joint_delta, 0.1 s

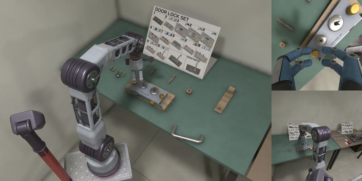R joints 39 3 113 1 64 149, 648 -260 113, 2 1 -100, -99 14 -2, 23, tips 18 -19 130, 18 20 131, -18 20 131, -18 -20 131. Torso joints 186. Base. Camera -295 -185 1143, 64 -3 -77, -17 -98 -10

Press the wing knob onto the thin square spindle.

R420516476497512410496t500501500i500498500m500498500r500504500 B500500500
